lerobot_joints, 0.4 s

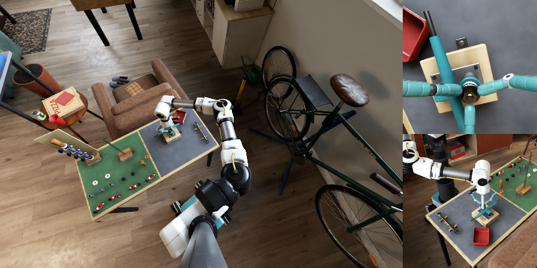R joints 72 39 -87 76 -103 78 90, 586 -185 80, 1 0 -100, -61 79 0, 24, tips 0 -19 168, 16 9 168, -16 9 167. Torso joints 403. Camera 37 -46 1165, 33 -26 -91, -63 -78 0
{"j1.pos": 72.2, "j2.pos": 39.5, "j3.pos": -86.5, "j4.pos": 76.2, "j5.pos": -102.5, "j6.pos": 77.9, "j7.pos": 89.7, "grip.pos": 14, "thumb_x.pos": 0.0, "thumb_y.pos": -18.5, "thumb_z.pos": 167.7, "index_x.pos": 15.9, "index_y.pos": 9.4, "index_z.pos": 167.5, "middle_x.pos": -16.2, "middle_y.pos": 9.4, "middle_z.pos": 167.3, "t1.pos": 402.8}

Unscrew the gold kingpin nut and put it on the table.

{"j1.pos": 70.5, "j2.pos": 39.2, "j3.pos": -83.6, "j4.pos": 76.2, "j5.pos": -104.4, "j6.pos": 79.5, "j7.pos": 133.6, "grip.pos": 14, "thumb_x.pos": 0.0, "thumb_y.pos": -18.5, "thumb_z.pos": 167.7, "index_x.pos": 16.0, "index_y.pos": 9.4, "index_z.pos": 167.4, "middle_x.pos": -16.3, "middle_y.pos": 9.4, "middle_z.pos": 167.2, "t1.pos": 402.8}
